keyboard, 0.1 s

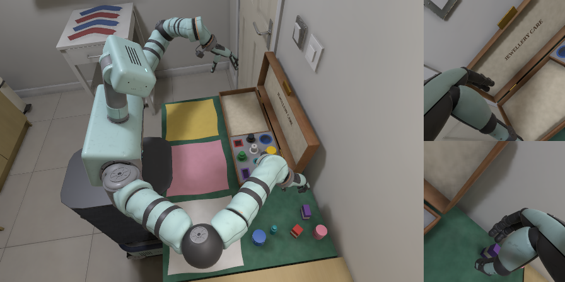R 224 776 364, 0 100 0, 100 0 3, 39, tips 12 14 105, 18 65 106, 3 65 105. L 10 621 838, 0 100 0, -99 0 -13, 81, tips 13 10 103, 18 -89 104, 3 -90 105. Base. Camera 883, -5 80 60, 100 7 0

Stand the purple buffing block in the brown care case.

R> d12 s12
